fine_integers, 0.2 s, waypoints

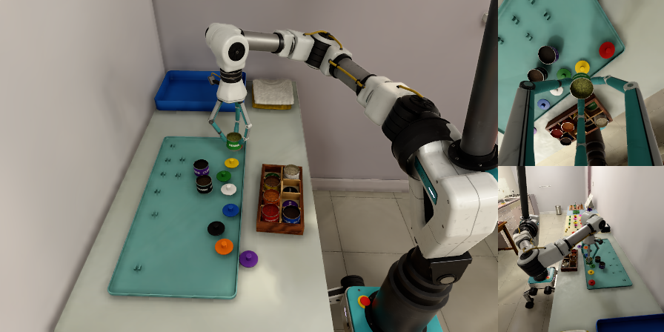R 555 -333 133, 0 -1 -100, -94 -34 0, 42, tips 0 -26 198, 24 15 199, -25 15 199. Base. Camera 482 488 753, 2 -74 -67, -100 -3 0
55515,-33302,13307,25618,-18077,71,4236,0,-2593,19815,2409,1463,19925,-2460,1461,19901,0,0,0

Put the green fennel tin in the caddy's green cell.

49074,-30600,13274,25586,-18052,-144,2737,0,-831,19283,-18,-31,19063,-29,68,19040,-10,-8,0
